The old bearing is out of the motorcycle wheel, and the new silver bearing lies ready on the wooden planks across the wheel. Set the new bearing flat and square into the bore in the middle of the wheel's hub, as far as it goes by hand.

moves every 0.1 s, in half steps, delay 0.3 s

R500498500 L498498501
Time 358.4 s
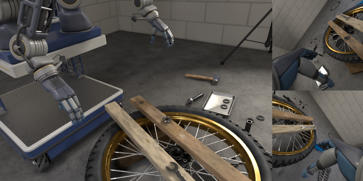C530 R445586371500600500577500437081t513490603i518589604m503590605r489590602e451466406 L524575488500600500423500563080t513510603i518411604m503411605r489410602e487449508

hold
Li501500500r500509501
Lm501500500r500536496
Li502500500m502500500r502554473
Lr502544457
Lr502520462
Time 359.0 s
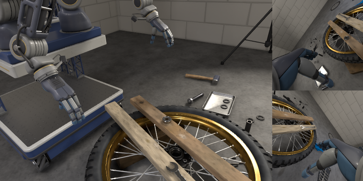C530 R446586371500600500577500437081t513490603i518589604m503590605r489590602e451466406 L524575488500600500423500563080t513510603i518411604m503411605r489412602e487449508

hold
Lr500501494
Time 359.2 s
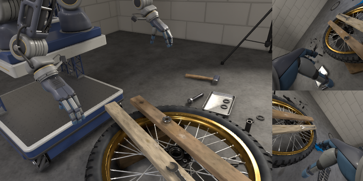C530 R446586371500600500577500437081t513490603i518589604m503590605r489590602e451466406 L524575488500600500423500563080t513510603i519411604m504411605r489447596e487449508

Lt500499500i500501500m500501500r500499496
L499504488t500488501i500515501m500512500r500499497
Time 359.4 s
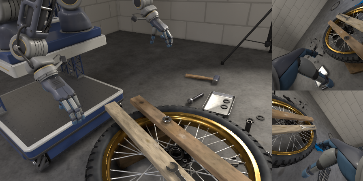C530 R446586371500600500577500437081t513490603i518589604m503590605r489590602e451466406 L524575488500600500423500563080t513510603i520411604m505411605r491466570e487449508

L499516473500504500500t500488501
L499528450500506500500t500488501m500512500
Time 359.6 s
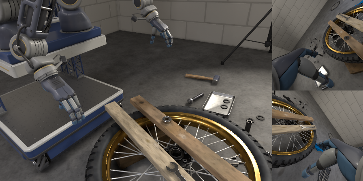C530 R446586371500600500577500437081t513490603i518589604m503590605r489590602e451466406 L524575488500600500423500563080t513511603i520411604m505411605r491467559e487449508

L499538433500508500500t500495500m500505500
L499546420499510498500m500501500
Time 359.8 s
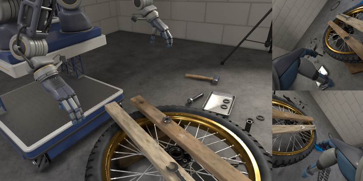C530 R446586371500600500577500437081t513490603i518589604m503590605r489590602e451466406 L524575487500600500423500563080t513507604i520416605m505414605r491466556e488450507

L500552414499510498500t500489500i500506500m500505500r500500498
L499554410500510500500t500498500i500501500m500501500r500500499
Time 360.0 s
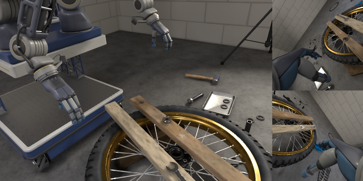C530 R445586371500600500577500437081t513490603i518589604m503590605r489590602e451466406 L524577484500600500424500565064t513500604i520425605m505421605r491466556e491452504

L499556410500512500500i500499500m500501500
L497556411500512500500t500504500r500500501
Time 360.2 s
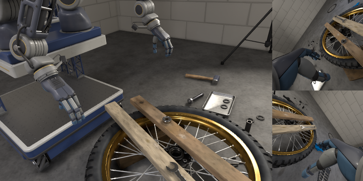C530 R446586371500600500577500437081t513490603i518589604m503590605r489590602e451466406 L524583473500600500427500568058t513496605i520426605m505424605r491466556e495457497

L498558413500512500500
L498558413499510498500
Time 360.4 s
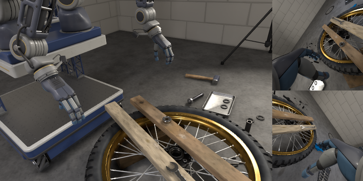C530 R446586371500600500577500437081t513490603i518589604m503590605r489590602e451466406 L525589464500600500429500571050t513491605i520429605m505427605r491466555e500462490

L498560413499510498500
L498564416500512500500
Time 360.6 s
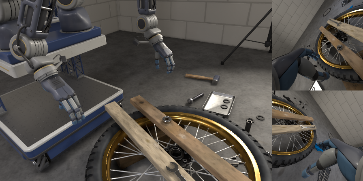C530 R446586371500600500577500437081t513490603i518589604m503590605r489590602e451466406 L525596454500600500433500574054t513494605i520427605m505426605r491466555e503469482

L499566420500512500500
L498564428499510498500
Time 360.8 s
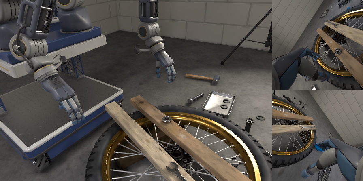C530 R445586371500600500577500437081t513490603i518589604m503590605r489590602e451466406 L525602445500600500436500576056t513495605i520426605m505426605r491466556e505475475

L499558440499508498500
L500550457500506500500
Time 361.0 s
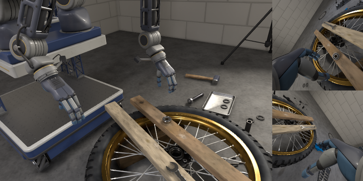C530 R445586371500600500577500437081t513490603i518589604m503590605r489590602e451466406 L524609435500600500439500579056t513495605i520426605m505426605r491466556e506482468

L500542470500506500500
L499532483
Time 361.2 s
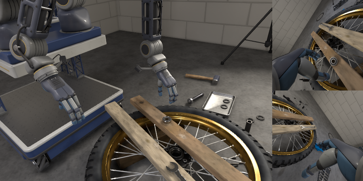C530 R446586371500600500577500437081t513490603i518589604m503590605r489590602e451466406 L524617428500600500442500582056t513495605i520426605m505426605r491466556e507490462

L500522490499502498500
L500512497
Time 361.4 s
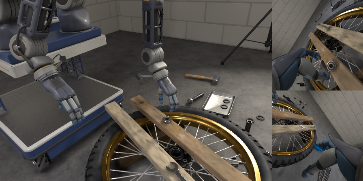C530 R446586371500600500577500437081t513490603i518589604m503590605r489590602e451466406 L524623423500600500444500583056t513495605i520426605m505426605r491466556e507496459

L500506500502502499500
hold
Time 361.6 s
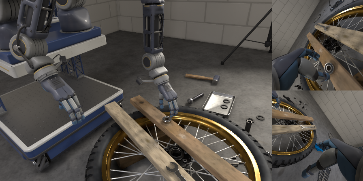C530 R445586371500600500577500437081t513490603i518589604m503590605r489590602e451466406 L524626420500600500446500584056t513495605i520426605m505426605r491466556e507500457

L498498501500500500500
hold
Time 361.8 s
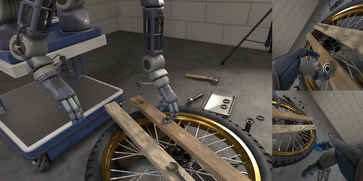C530 R445586371500600500577500437081t513490603i518589604m503590605r489590602e451466406 L525628420500600499446501584056t513495605i520426605m505426605r491466556e507502457

L500498500
Li500501500m500501500
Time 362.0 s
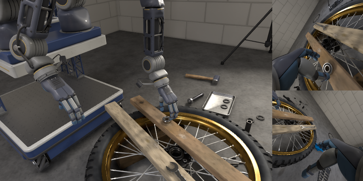C530 R445586371500600500577500437081t513490603i518589604m503590605r489590602e451466406 L524629420500600500447500585056t513495605i520426605m505426605r491466556e507502456

L500506503t500496500i500505500m500505500
L499520506
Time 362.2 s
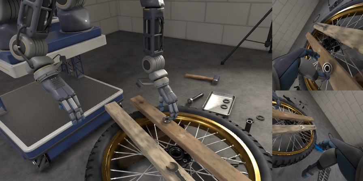C530 R446586371500600500577500437081t513490603i518589604m503590605r489590602e451466406 L524628420500600500446500584056t513495605i520426605m505426605r491466556e507502456

L499528508t500496500i500505500m500505500
L501530507t500496500i500503500m500503500
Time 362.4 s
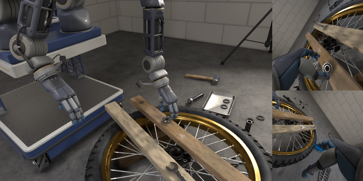C530 R446586371500600500577500437081t513490603i518589604m503590605r489590602e451466406 L524629420500600500446500584055t513495605i520427605m505427605r491466556e507502456

L499526506t500500499i500501500m500501500
L500518503t500493499i500504499m500504499r500500499
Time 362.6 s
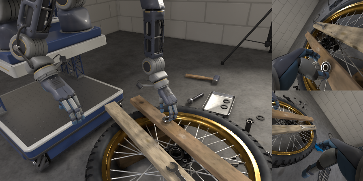C530 R446586371500600500577500437081t513490603i518589604m503590605r489590602e451466406 L524632421500600500446500584048t513492605i520431605m505430605r491466556e508504457

L498510501t500499500i500501500m500501500r501500500
L500504500t500490499i500505499m500505499r500500499
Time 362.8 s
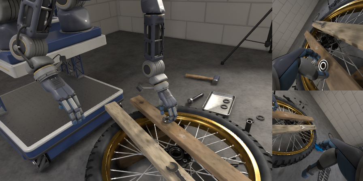C530 R446586371500600500577500437081t513490603i518589604m503590605r489590602e451466406 L524635421500600500446500584045t513490605i520433605m505432605r491466556e508507457

Lt500501500i500499500m500499500r500500501
hold
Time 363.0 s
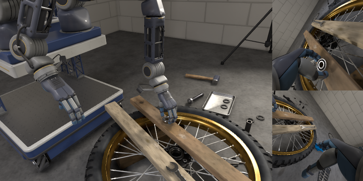C530 R445586371500600500577500437081t513490603i518589604m503590605r489590602e451466406 L524637422500600500446500584041t513488604i520434605m505434605r491466555e508510457

Lt500502501i500499501m500504501
Lm500504500
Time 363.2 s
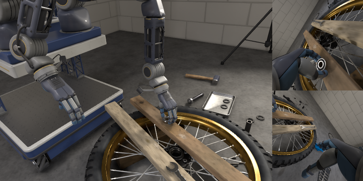C530 R446586371500600500577500437081t513490603i518589604m503590605r489590602e451466406 L524637422500600500446500584036t513485604i520436605m505436605r492466555e508510457

Lm500505500
Lm500505500
Lm500505500
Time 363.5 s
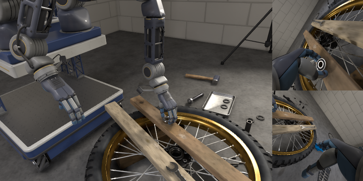C530 R446586371500600500577500437081t513490603i518589604m503590605r489590602e451466406 L524637421500600500446500584040t513487604i520434605m505435605r492466556e508511457

Lt500493499i500503499m500502499r500500499
Lt501487498i500506499m500503498r500500497
